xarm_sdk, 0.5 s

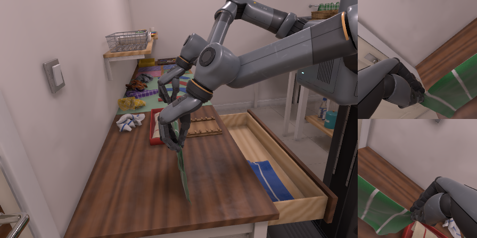R 645 -56 1028, 0 0 -100, 100 3 0, 0, tips 16 40 124, 24 51 125, 6 52 125, -13 48 121. L 633 262 1028, -1 1 -100, -100 -3 1, 0, tips 15 -39 124, 24 -51 125, 6 -51 125, -13 -48 121. Base. Camera 632 783 1325, -1 -91 -41, -100 5 -8
right.set_servo_cartesian([645.0, -56.2, 1028.1, 179.7, 0.1, 91.8])
right.set_gripper_position(0)
right.move_thumb(16.0, 40.0, 124.5)
right.move_index(23.8, 51.2, 125.1)
right.move_middle(5.6, 52.2, 125.5)
right.move_ring(-12.6, 47.6, 120.5)
left.set_servo_cartesian([633.4, 261.6, 1028.2, 179.7, 0.5, -88.5])
left.set_gripper_position(0)
left.move_thumb(15.4, -39.0, 124.4)
left.move_index(23.8, -51.1, 125.1)
left.move_middle(5.6, -51.1, 124.9)
left.move_ring(-12.6, -47.7, 120.5)
base.move(0.0, 0.0, 0.0)

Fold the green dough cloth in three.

right.set_servo_cartesian([630.2, -56.8, 1020.7, 180.3, 0.1, 91.9])
right.move_thumb(20.9, 69.7, 111.7)
right.move_index(21.9, 32.8, 117.3)
right.move_middle(5.6, 42.8, 121.0)
right.move_ring(-12.6, 47.8, 120.9)
left.set_servo_cartesian([617.9, 260.9, 1019.4, 179.1, 0.0, -88.5])
left.set_gripper_position(1)
left.move_thumb(20.7, -68.9, 111.6)
left.move_index(22.8, -32.8, 117.0)
left.move_middle(5.6, -43.4, 121.0)
left.move_ring(-12.6, -48.0, 120.9)
